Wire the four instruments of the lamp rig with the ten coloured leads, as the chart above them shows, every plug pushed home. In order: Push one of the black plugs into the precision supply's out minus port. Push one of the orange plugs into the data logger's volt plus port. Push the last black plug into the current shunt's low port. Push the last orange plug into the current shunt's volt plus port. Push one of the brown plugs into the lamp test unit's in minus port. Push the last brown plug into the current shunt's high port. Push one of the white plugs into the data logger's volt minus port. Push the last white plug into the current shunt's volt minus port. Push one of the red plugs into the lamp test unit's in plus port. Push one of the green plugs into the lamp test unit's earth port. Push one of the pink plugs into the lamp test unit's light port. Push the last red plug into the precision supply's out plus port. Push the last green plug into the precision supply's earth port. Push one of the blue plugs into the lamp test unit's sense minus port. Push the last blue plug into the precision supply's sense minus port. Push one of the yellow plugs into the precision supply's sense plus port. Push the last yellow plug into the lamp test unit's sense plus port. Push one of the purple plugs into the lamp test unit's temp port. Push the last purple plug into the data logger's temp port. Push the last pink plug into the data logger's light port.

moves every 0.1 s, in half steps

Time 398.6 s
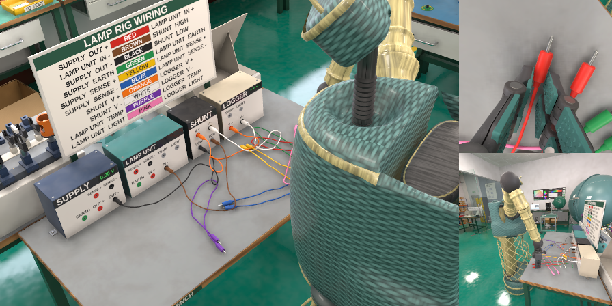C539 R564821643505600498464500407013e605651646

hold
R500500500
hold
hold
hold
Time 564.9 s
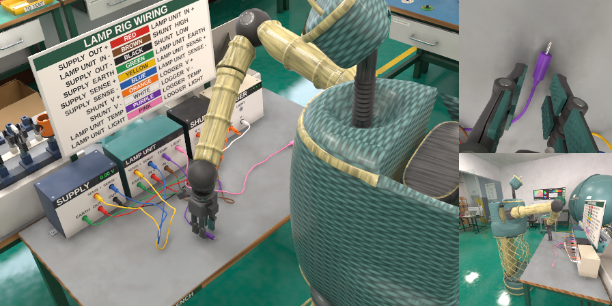C539 R450817549490599507437500422030e501692633

R499520501
R499512499
hold
R500502500
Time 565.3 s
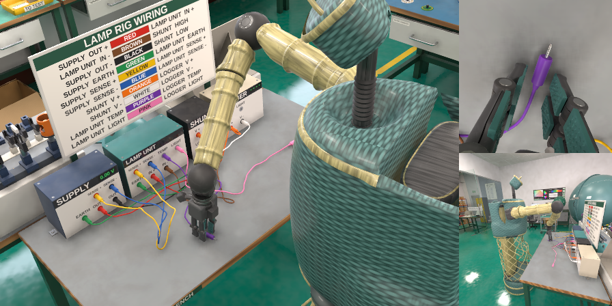C539 R450820549490599507437500422030e500694633

R500500500500500500470
hold
hold
hold
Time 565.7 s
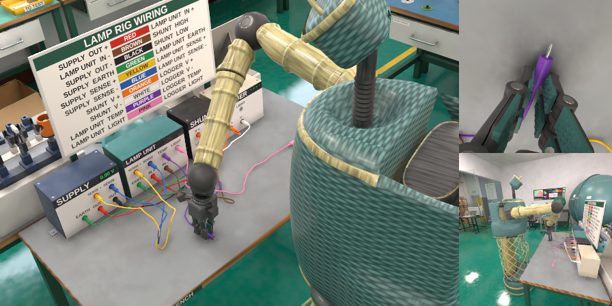C539 R450820549490599507437499422013e500694633

hold
hold
R501478501
R503452503500502500500e517466506
R504426510500506500500e529450511
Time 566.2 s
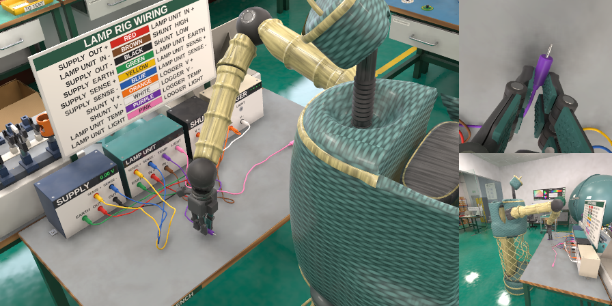C539 R450813549490599507437499423013e501691633

R509414522500514500500e542442516
R515414540499534501500e561446528
R520428557496556501500e576462539
R527452570493566504500e590482550
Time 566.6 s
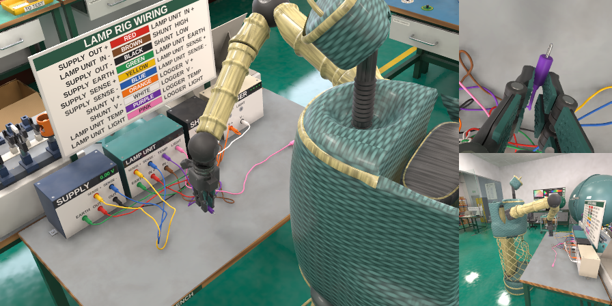C539 R454796559491599508417497445013e514680640

R529474576490568507500e600502555
R531488575486568508500e608516555
R530494573483568508500e615524554
R528498572480566508500e620528550
